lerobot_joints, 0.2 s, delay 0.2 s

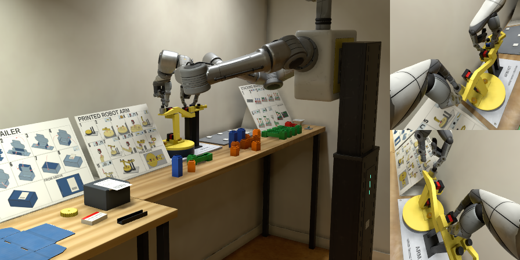R joints 60 24 -52 94 44 -72 31, 697 50 239, 1 2 -100, 77 64 2, 13, tips 15 30 134, 16 71 135, 7 47 80, -11 43 71. L joints 49 62 -45 109 66 -60 25, 684 256 270, 0 -6 -100, -86 50 -3, 12, tips 15 -31 134, 16 -71 136, 7 -47 80, -11 -44 71. Torso joints 814. Base. Camera -759 2057 604, 57 -80 -20, -82 -58 0
{"right_j1.pos": 59.6, "right_j2.pos": 23.7, "right_j3.pos": -52.4, "right_j4.pos": 94.1, "right_j5.pos": 44.3, "right_j6.pos": -71.5, "right_j7.pos": 31.4, "right_grip.pos": 12, "right_thumb_x.pos": 15.2, "right_thumb_y.pos": 30.2, "right_thumb_z.pos": 134.4, "right_index_x.pos": 16.2, "right_index_y.pos": 70.7, "right_index_z.pos": 135.2, "right_middle_x.pos": 6.8, "right_middle_y.pos": 47.3, "right_middle_z.pos": 80.4, "right_ring_x.pos": -10.6, "right_ring_y.pos": 43.3, "right_ring_z.pos": 71.1, "left_j1.pos": 49.2, "left_j2.pos": 62.1, "left_j3.pos": -44.9, "left_j4.pos": 108.8, "left_j5.pos": 66.0, "left_j6.pos": -60.2, "left_j7.pos": 24.5, "left_grip.pos": 11, "left_thumb_x.pos": 15.3, "left_thumb_y.pos": -30.8, "left_thumb_z.pos": 134.1, "left_index_x.pos": 16.4, "left_index_y.pos": -70.6, "left_index_z.pos": 135.9, "left_middle_x.pos": 6.7, "left_middle_y.pos": -47.2, "left_middle_z.pos": 80.2, "left_ring_x.pos": -10.8, "left_ring_y.pos": -43.8, "left_ring_z.pos": 71.5, "t1.pos": 813.9, "forward.pos": 0.0, "left.pos": 0.0, "turn_left.pos": 0.0}

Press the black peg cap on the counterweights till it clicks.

{"right_j1.pos": 59.5, "right_j2.pos": 23.4, "right_j3.pos": -53.0, "right_j4.pos": 93.4, "right_j5.pos": 44.8, "right_j6.pos": -71.9, "right_j7.pos": 31.1, "right_grip.pos": 13, "right_thumb_x.pos": 15.8, "right_thumb_y.pos": 30.1, "right_thumb_z.pos": 134.5, "right_index_x.pos": 16.1, "right_index_y.pos": 72.6, "right_index_z.pos": 136.3, "right_middle_x.pos": 6.7, "right_middle_y.pos": 47.3, "right_middle_z.pos": 80.6, "right_ring_x.pos": -10.6, "right_ring_y.pos": 43.3, "right_ring_z.pos": 71.2, "left_j1.pos": 52.5, "left_j2.pos": 60.3, "left_j3.pos": -46.5, "left_j4.pos": 107.2, "left_j5.pos": 64.9, "left_j6.pos": -63.6, "left_j7.pos": 24.9, "left_grip.pos": 13, "left_thumb_x.pos": 15.1, "left_thumb_y.pos": -31.2, "left_thumb_z.pos": 134.0, "left_index_x.pos": 16.4, "left_index_y.pos": -72.3, "left_index_z.pos": 135.5, "left_middle_x.pos": 6.3, "left_middle_y.pos": -46.6, "left_middle_z.pos": 79.5, "left_ring_x.pos": -10.8, "left_ring_y.pos": -43.8, "left_ring_z.pos": 71.6, "t1.pos": 813.5, "forward.pos": 0.1, "left.pos": 0.0, "turn_left.pos": 0.0}
